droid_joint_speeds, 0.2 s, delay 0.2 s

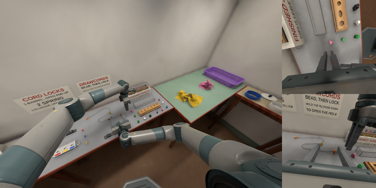R joints 39 14 -89 100 -33 -72 -94, 622 83 69, 92 24 -31, 25 -97 0, 75. L joints 71 6 -86 61 -108 82 -21, 696 -2 58, 0 0 -100, -97 -25 0, 16. Torso joints 800. Base. Camera 138 -17 731, 72 -15 -67, -21 -98 0

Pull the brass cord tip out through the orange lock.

[-0.03, 0.06, -0.01, 0.35, 0.00, -0.25, -0.15, 0.41, 0.15, 0.18, 0.06, 0.33, 0.10, 0.18, 0.11, 0.41, 0.000, 0.000, 0.000, 0.00]
